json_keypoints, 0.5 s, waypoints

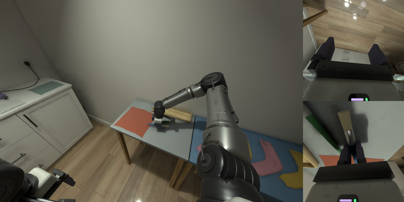R 294 -567 831, 0 0 -100, -16 99 0, 16. L 447 -37 1079, 0 0 -100, 0 100 0, 94. Base. Camera 187 -82 1445, 25 -75 -61, -95 -32 0
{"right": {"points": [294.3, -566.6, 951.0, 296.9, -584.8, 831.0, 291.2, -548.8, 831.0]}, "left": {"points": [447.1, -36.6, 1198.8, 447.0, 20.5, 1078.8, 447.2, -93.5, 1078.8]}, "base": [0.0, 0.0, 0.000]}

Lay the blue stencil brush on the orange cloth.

{"right": {"points": [430.0, -610.4, 974.2, 428.9, -624.6, 854.2, 430.8, -596.5, 854.2]}, "left": {"points": [447.4, -36.8, 1199.0, 447.4, 20.2, 1079.0, 447.5, -93.8, 1079.0]}, "base": [-0.1, 0.0, 0.000]}
